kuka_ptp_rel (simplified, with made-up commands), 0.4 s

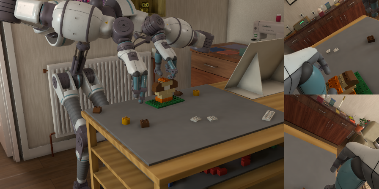R joints 145 44 -117 103 65 -69 85, 832 -217 149, 0 0 -100, 94 -34 0, 23, tips 21 28 153, 22 88 155, 9 54 93. L joints 101 41 -64 129 46 -102 74, 648 66 127, -1 0 -100, -100 -2 1, 25, tips 24 -26 133, 25 -89 135, 9 -54 92. Torso joints 342. Base. Camera 1788 -887 546, -77 55 -32, 59 81 -2

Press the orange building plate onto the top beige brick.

L: PTP_REL {A1 -0.04, A2 -0.01, A3 -0.02, A4 -0.06, A5 -0.06, A6 0.05, A7 -0.04}
L: GRIP(16.9)
L: SET_thumb({thumb_x 0.1, thumb_y -2.5, thumb_z 0.1})
L: SET_index({index_x 1.2, index_y 5.0, index_z 0.6})
